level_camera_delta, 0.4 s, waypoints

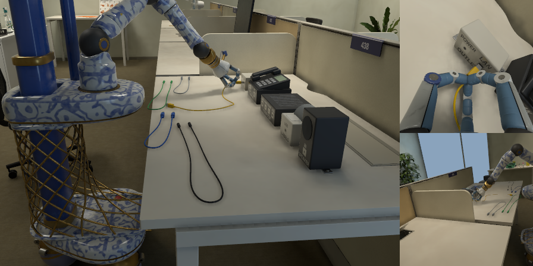R 172 408 1685, 66 67 35, 47 0 -88, 1, tips 0 -5 133, 6 5 131, -9 8 133. Base. Camera 1195, 0 37 93, 100 0 0

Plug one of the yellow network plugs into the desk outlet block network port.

R508502500500500500499t500509494i494495495m509492493 B500500500
